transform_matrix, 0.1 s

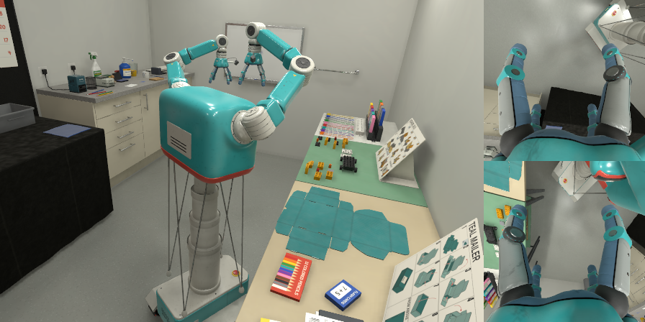R 286 45 1268, 0 0 -100, 0 100 0, 126, tips 0 -73 123, 72 0 123, 0 72 123, -72 0 123. L 395 441 1198, 0 0 -100, 0 -100 0, 126, tips 0 73 123, 73 0 123, 0 -73 123, -73 0 123. Base. Camera -672 -1020 1511, 60 69 -41, 77 -63 5
right matrix: -1.000 -0.002 -0.003 0.286 -0.002 1.000 0.000 0.045 0.003 0.000 -1.000 1.268; gripper: 0.126; thumb: 0.000 -0.073 0.123; index: 0.072 0.000 0.123; middle: 0.000 0.072 0.123; ring: -0.072 0.000 0.123
left matrix: 1.000 -0.001 -0.003 0.395 -0.001 -1.000 -0.001 0.441 -0.003 0.001 -1.000 1.198; gripper: 0.126; thumb: 0.000 0.073 0.123; index: 0.073 0.000 0.123; middle: 0.000 -0.073 0.123; ring: -0.073 0.000 0.123
base: 0.000 0.000 0.000

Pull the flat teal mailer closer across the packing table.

right matrix: -1.000 -0.002 -0.004 0.285 -0.002 1.000 0.000 0.044 0.004 0.000 -1.000 1.268
left matrix: 1.000 0.000 -0.003 0.396 0.000 -1.000 -0.001 0.441 -0.003 0.001 -1.000 1.198
base: -0.003 0.004 -0.107
